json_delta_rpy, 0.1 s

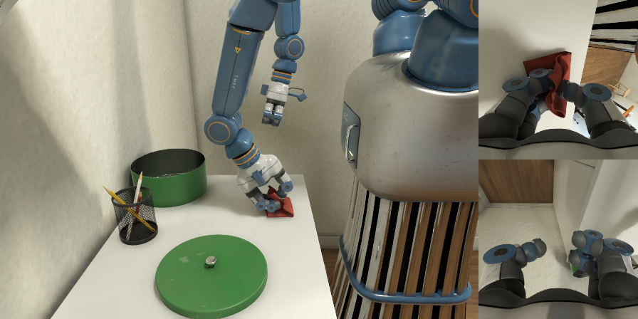R 379 -150 135, 26 17 -95, -2 98 17, 30, tips 0 -27 108, 15 26 110, -16 26 110. L 368 155 35, -51 -6 -86, -85 -10 52, 0, tips 0 8 108, 16 -9 112, -16 -7 111. Camera 386 840 424, 9 -92 -39, -100 -8 -4

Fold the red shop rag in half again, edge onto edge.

{"left": {"position": {"x": -0.9, "y": 0.1, "z": 0.3}, "thumb": {"thumb_x": 0.0, "thumb_y": 4.1, "thumb_z": 0.9}, "index": {"index_x": 0.8, "index_y": -3.4, "index_z": 0.1}, "middle": {"middle_x": 0.0, "middle_y": -3.6, "middle_z": -0.3}}}
